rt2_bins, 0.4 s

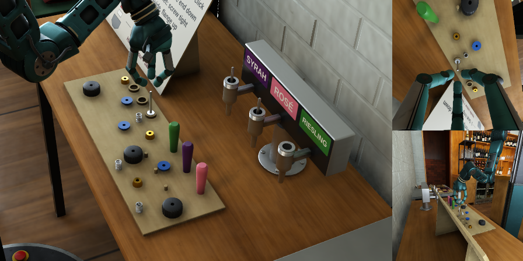R 285 317 118, 0 -1 -100, -97 23 0, 18, tips 0 -17 152, 15 9 152, -15 9 152. Base. Camera 709 -799 1010, -20 72 -66, 95 30 4

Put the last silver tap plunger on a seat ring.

0 128 128 127 129 127 128 224 128 128 128 128 128 128 128 128 128 128 128 128
